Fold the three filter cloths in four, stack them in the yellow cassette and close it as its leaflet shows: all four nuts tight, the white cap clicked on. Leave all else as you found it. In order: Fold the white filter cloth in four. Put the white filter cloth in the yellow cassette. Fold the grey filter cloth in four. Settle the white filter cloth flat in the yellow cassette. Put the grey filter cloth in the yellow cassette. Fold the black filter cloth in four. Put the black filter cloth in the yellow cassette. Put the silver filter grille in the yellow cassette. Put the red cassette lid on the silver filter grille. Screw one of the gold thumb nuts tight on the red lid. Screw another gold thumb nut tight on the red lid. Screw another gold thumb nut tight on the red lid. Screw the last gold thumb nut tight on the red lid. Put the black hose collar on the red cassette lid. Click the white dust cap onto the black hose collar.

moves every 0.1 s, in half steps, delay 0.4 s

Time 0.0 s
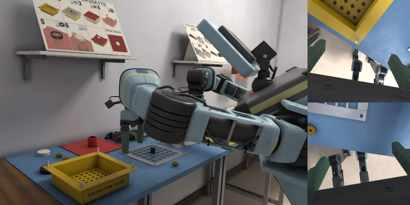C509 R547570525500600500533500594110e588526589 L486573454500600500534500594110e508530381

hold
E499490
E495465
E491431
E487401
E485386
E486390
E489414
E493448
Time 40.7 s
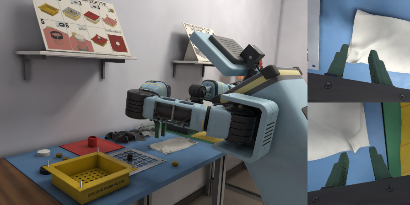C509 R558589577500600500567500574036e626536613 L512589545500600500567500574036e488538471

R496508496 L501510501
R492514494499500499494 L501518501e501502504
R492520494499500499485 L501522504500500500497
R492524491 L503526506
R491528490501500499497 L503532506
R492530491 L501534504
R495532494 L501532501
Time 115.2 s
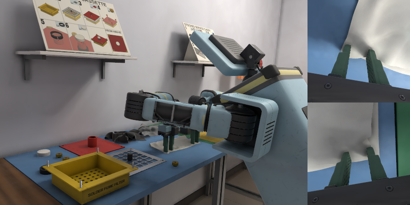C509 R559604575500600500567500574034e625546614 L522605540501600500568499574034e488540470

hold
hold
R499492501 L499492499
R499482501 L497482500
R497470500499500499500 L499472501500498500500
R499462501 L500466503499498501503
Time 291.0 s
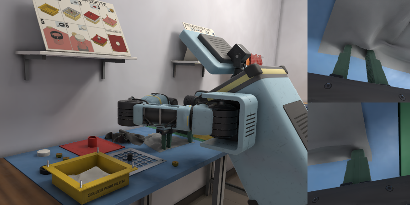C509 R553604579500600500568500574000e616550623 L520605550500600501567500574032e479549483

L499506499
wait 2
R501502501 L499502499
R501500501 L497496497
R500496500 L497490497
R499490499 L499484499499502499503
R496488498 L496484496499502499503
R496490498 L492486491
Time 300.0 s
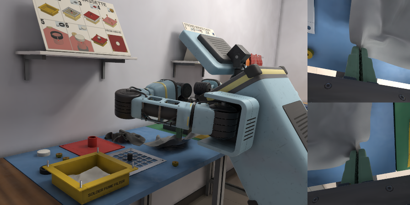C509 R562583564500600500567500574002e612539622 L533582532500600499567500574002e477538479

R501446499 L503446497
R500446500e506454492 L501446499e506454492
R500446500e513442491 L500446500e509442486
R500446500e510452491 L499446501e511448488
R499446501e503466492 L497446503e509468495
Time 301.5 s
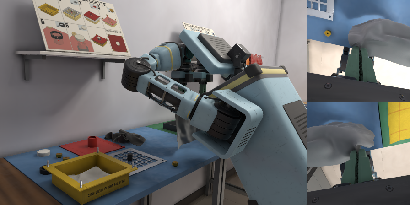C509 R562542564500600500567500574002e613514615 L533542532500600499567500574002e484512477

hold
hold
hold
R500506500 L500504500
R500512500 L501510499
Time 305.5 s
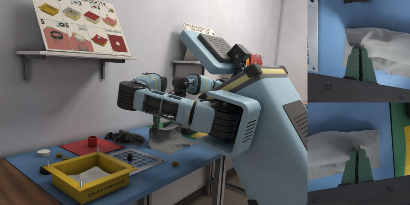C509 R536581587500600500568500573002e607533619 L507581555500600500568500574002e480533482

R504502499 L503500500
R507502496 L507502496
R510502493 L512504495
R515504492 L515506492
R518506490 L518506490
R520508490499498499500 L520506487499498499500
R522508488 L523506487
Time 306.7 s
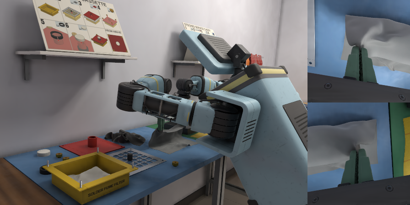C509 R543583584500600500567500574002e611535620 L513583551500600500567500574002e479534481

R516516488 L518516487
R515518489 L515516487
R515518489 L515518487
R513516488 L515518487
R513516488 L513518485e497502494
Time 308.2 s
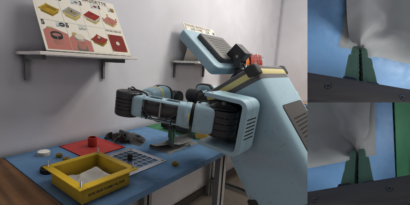C509 R555596575501600500567499574002e615541623 L525596541500600500567500574002e478540479

R499518496 L506518500
R499514496 L506514503
R499510496 L503510503
hold
hold
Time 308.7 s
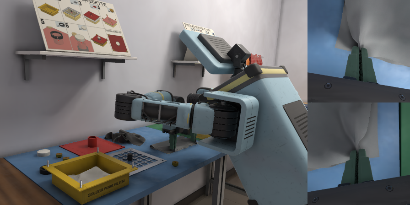C509 R556602573501600500567499574002e615544623 L527602540500600500567500574002e478543480

hold
L500500500
R499502501 L500502500
L500504500
R500504500 L500504500
R500504500 L500504500
R500504500 L500504500
L500504500
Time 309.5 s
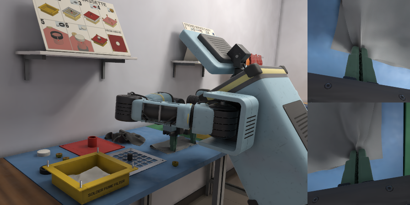C509 R556604573501600500567499574002e614545623 L527604540500600500567500574002e478544480

R500502500
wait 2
R501502501500500500510 L499502499500500500510
R503502503500500500506 L497502497500500500506
R504502504 L496502496
R504504504 L495504494
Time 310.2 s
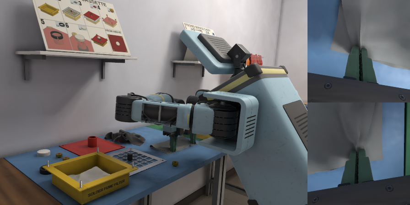C509 R556604573501600500567499574002e614545623 L527605540500600500567500574002e478544480

R505504506500500500511 L495504494499500501511
R505502506 L495504494
R505502506500500500513 L495504494500500500510
R505504506 L495504494
R505504506500500500506 L495504494499500499506
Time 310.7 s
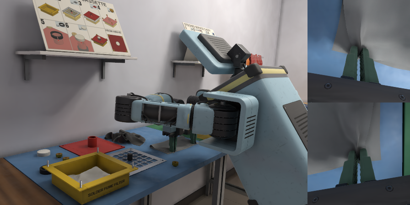C509 R556604574500600500567500574007e615545623 L527605539500600500567500574007e477544479

R505502506 L495504494
R505502506500500500506 L495504494499500501506
R505504506 L493504493
R505502506 L495502494
hold
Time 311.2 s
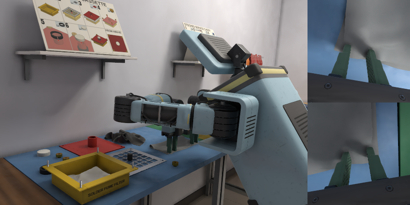C509 R558604575500600500567500574029e617545624 L526605538501600500567500574029e477545478

hold
hold
R500492500 L499490499
R500480500501500499500 L499478499500502500500
R499466501 L497464497
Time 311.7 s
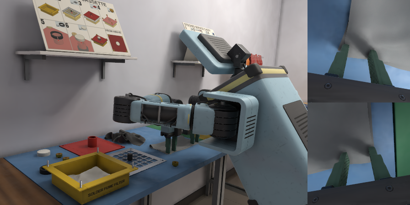C509 R559604576500600500567500574035e619545624 L525605537500600500567500574035e476545477

R501458504 L492456488501504499500
R502460511 L479454471501508499500
R505468517 L464460451500514500497
R506474522 L456466440500518500500
R506476522 L454468437500518500500
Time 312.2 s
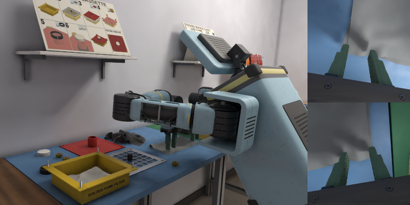C509 R559598577500600500567500574035e619542624 L524598536500600500568500573035e476541475

R506480522 L452472435500518500500e494486413
R505484520 L452478435497520500500
R505490517 L451484434499522501500
R503494516 L450490432500522500500
R503496516 L447494432500522500500
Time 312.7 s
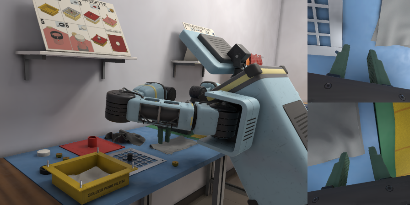C509 R560591582500600500567500574035e624539625 L512588521500600501578499562032e473538454

R502496514 L447494432500522500500
R502498514 L448492434499524501500
R503498516 L448492434499524501500
R503498516 L450494432500522500500
R503496516 L448494431500522500500
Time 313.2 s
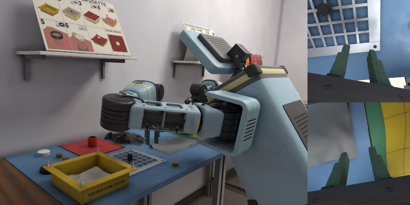C509 R561589586500600500567500574035e627538625 L498585503501600501589499545032e475540429

R502496514 L447494432499524501500
R502498514 L448492434499524501500
R503498516 L448492434500522500500
R503496516 L448494434500522500500
R502496514 L447496432499524501500
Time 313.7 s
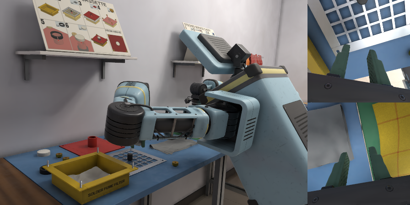C509 R562588590500600500567500574035e630538626 L484584485500600500597499524032e483542408

R501498513 L447498432499522501500
R499500511 L448502434500520500500
R499500511 L448506434500520500500
R500500508 L448508434500520500500
R500500508 L448508434499520501500e522508477
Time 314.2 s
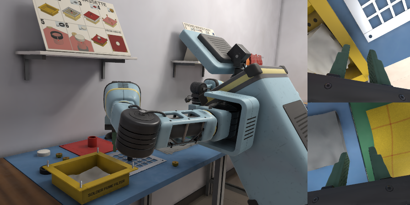C509 R563587594500600500567500574035e632539626 L470582467501600500600499504032e493544395

R500500508e501494499 L447508435499518501500e518510481
R500500508e503490497 L448512436500518500500e515506484
R498498507 L459528448501514501500e513502485
L471546462499510501500e512504489
R501502501 L484554479
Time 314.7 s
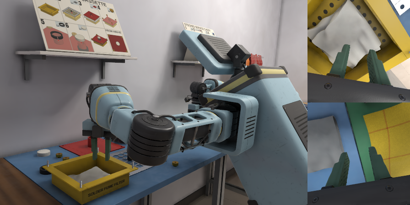C509 R562587597500600500567500574035e633539626 L456584449501600500599499486032e500546388

R501500501 L493554493
L499544499
L500532500
L500516500501500501500
hold
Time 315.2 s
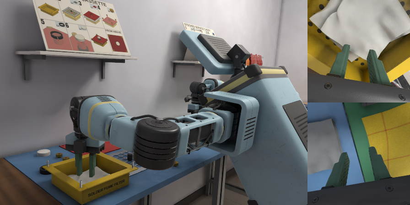C509 R562587598500600500567500574035e633538626 L449595441501600500598499478032e503546386

hold
hold
L501502501
hold
L503502500
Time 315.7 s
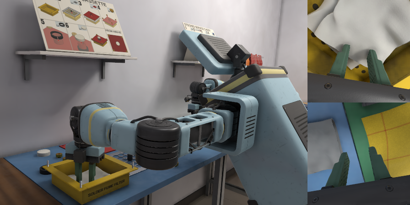C509 R562587598500600500567500574035e633538626 L449600441500600500598500478032e503546385

L506502500
L507504502
L507504502
L506504500
L503504500
L500504500
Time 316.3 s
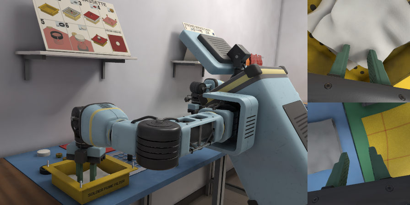C509 R562587598500600500567500574035e633538626 L450600441500600500598500478032e504546385

L500504500
hold
hold
hold
hold
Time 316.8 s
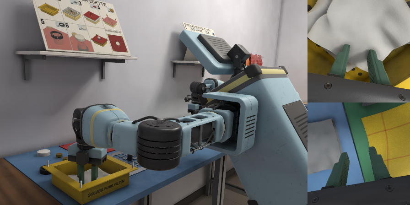C509 R562587598500600500567500574035e633538626 L451601441500600500598500478032e504546384

L500502500
L500504500
L500506500
hold
L500504500
L500506500
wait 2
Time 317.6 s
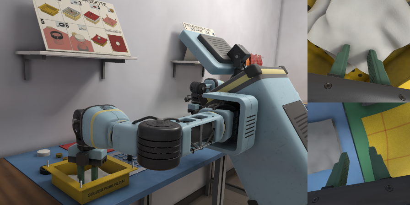C509 R562587598500600500567500574035e633538626 L451602441500600500598500478032e504546384

L499504499500500500496
L497504500
L496504501500500500495
L493504501
L494504500500500500495
L494504500
L494504500500500500495
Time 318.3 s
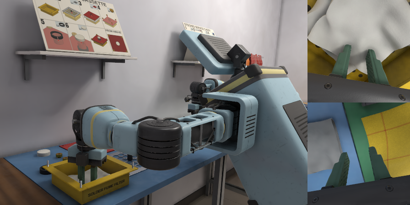C509 R562587598500600500567500574035e633538626 L450602441500600500598500478023e504546385

L493504501
L496504501500500500496
L496506501
L494504500500500500497
L494504500
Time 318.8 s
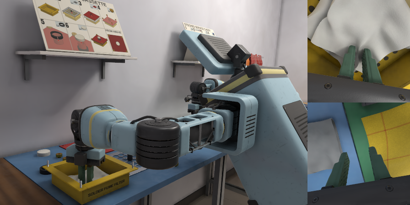C509 R562587598500600500567500574035e633538626 L449602441500600500598500478014e503546385

L494504500500500500495
L494504500
L496506501
hold
L497504500
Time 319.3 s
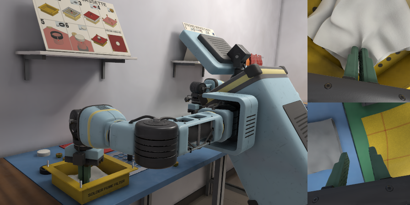C509 R562587598500600500567500574035e633538626 L448602442500600500598500479002e502546386

hold
hold
hold
L500504500499500499510
L497504500499500499506
L496506501500500500503
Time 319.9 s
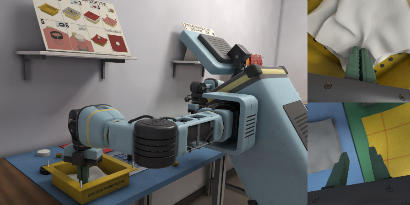C509 R562587598500600500567500574035e633538626 L447602442500600500598500479002e502546386

L494504500
L494504500500500500507
L494506500
L494504500500500500505
L494504500
L494506500500500500506
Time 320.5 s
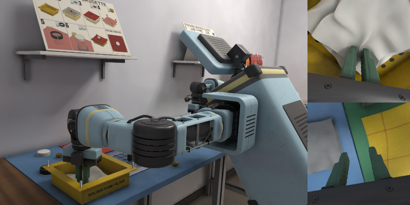C509 R562587598500600500567500574035e633538626 L446602442500600500598500479015e501546387

L493504501
L496504501499500499505
L496506501
L497504500500500500500
L503504500
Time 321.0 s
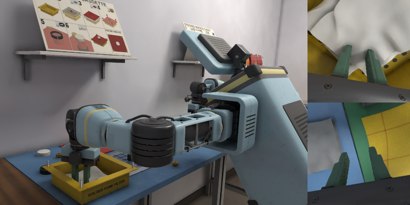C509 R562587598500600500567500574035e633538626 L445602442500600500598500479026e500546388

L507506499
L510504499
L510504499
L510506499
L507506499
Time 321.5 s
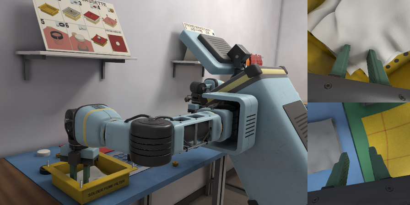C509 R562587598500600500567500574035e633538626 L444602442500600500598500479030e500546388

hold
hold
L504504499
L506504500
L507506499
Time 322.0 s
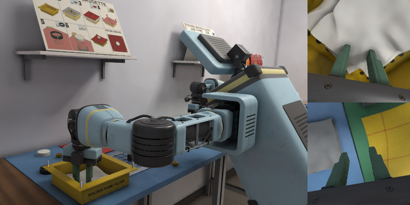C509 R562587598500600500567500574035e633538626 L446602443500600500598500479030e501546387

L508506500
L510504502
L510504502
L510506502
L510506502
L508504500
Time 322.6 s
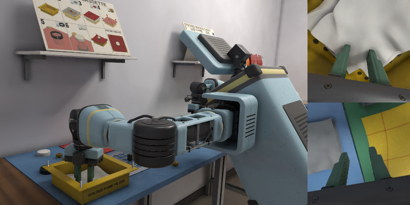C509 R562587598500600500567500574035e633538626 L448602443500600500598500479030e502546386

hold
L503506500
hold
hold
hold
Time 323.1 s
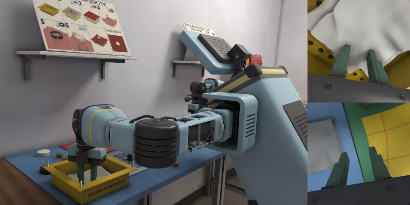C509 R562587598500600500567500574035e633538626 L450602443500600500598500479030e502546386

L501502499
L501498499
L500492500
L500486500
L499484499
L500486497499498499500
L500490494499494499500
L500496492500492500500
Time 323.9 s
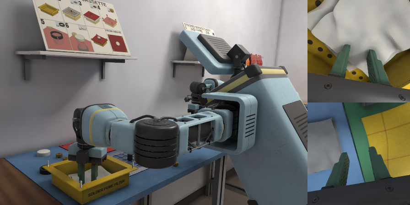C509 R562587598500600500567500574035e633538626 L450601443500600500598500479031e502546386

L499498487500492500500
L501500486500492500500
L502500487500490500500
L503500489500490500500
L501498489500492500500
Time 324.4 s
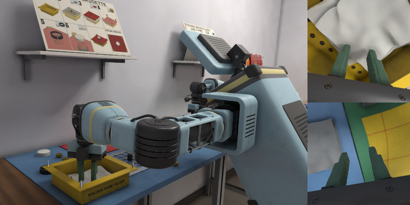C509 R562587598500600500567500574035e633538626 L450598441501600499599499483031e503546385

L501498489500492500500
L501500489500492500500
L500500492500494500500
L500500494500496500500
L502500496500496500500
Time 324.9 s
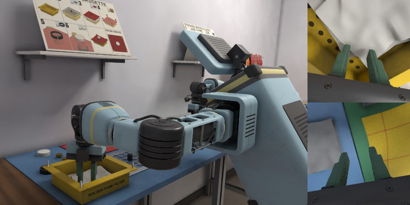C509 R562587598500600500567500574035e633538626 L450598438501600500600499492031e505546384

hold
hold
hold
L499500499
L499502496
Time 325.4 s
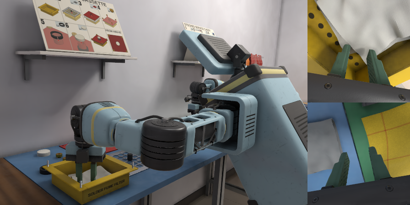C509 R562587598500600500567500574035e633538626 L451598436501600500600499496031e506545383

L500504494500500497500
L500506492500500494500
L500508492
L502508493500500497500
L500510494500500497500
L500510497
L500508500
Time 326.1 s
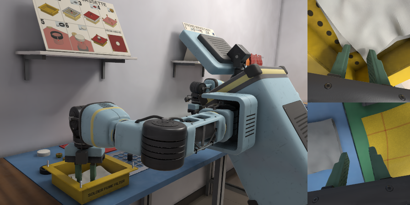C509 R562587598500600500567500574035e633538626 L450599435503600500600497496031e506545383

L500506500
hold
hold
hold
hold
